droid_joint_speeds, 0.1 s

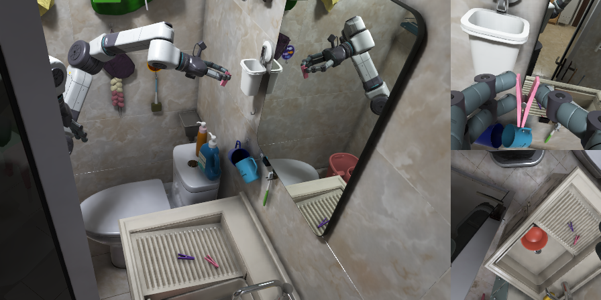R joints 160 5 -81 71 149 -115 -5, 334 63 652, 0 0 -100, 0 100 0, 126, tips 0 -75 146, 12 74 147, -12 74 147. L joints 19 135 14 81 -93 66 -33, 555 597 703, 68 64 -37, 72 -67 17, 14, tips 0 16 146, 12 -16 147, -12 -15 146. Torso joints 222. Camera 965 -462 1348, -25 72 -65, 90 42 12

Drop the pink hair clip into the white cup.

[0.00, 0.00, 0.00, 0.00, 0.00, 0.00, 0.00, 0.00, 0.000, 0.000, 0.000, 0.000, 0.000, 0.000, 0.000, 0.000, 0.000, -0.13, 0.00, 0.07, -0.50, -0.10, -0.39, -0.69, 1.00, 0.000, 0.000, 0.000, 0.000, 0.000, 0.000, 0.000, 0.000, 0.000, 0.000]
